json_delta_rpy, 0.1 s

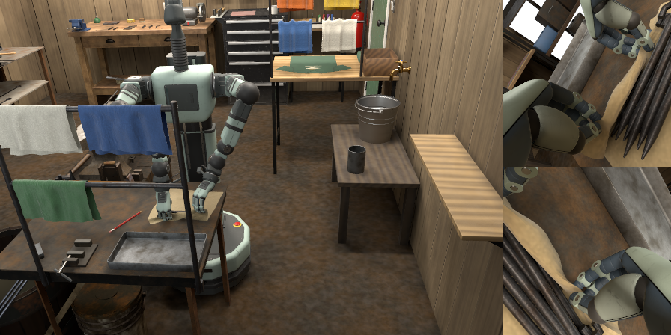R 532 -31 738, -30 -1 -96, 95 3 -30, 0, tips 14 35 103, 20 46 105, 3 46 105, -11 41 102. L 529 96 765, 15 -8 -99, -86 47 -17, 0, tips 13 -40 101, 19 -48 105, 4 -48 104, -11 -45 102. Base. Camera 1969 364 1724, -88 -3 -47, -1 100 -4

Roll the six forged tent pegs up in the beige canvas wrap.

{"right": {"position": {"x": 0.2, "y": -0.1, "z": 3.1}, "rotation": {"roll": 0.0, "pitch": -0.9, "yaw": 0.5}}, "left": {"position": {"x": 0.0, "y": 0.0, "z": 0.9}, "rotation": {"roll": 0.0, "pitch": 0.1, "yaw": -0.5}}}
